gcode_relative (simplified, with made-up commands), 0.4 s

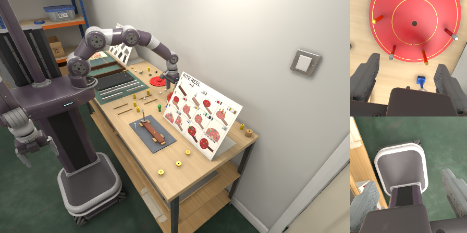R 334 -104 105, 0 0 -100, 0 -100 0, 94. L 188 678 85, 0 1 -100, 100 2 0, 82. Base. Camera 1079 43 755, -62 46 -64, 59 81 0

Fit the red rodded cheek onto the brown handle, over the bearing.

T2 G91 G1 X0.8 Y-0.7 Z-28.1 A-0.1 B0.1 C-0.5 S81.6
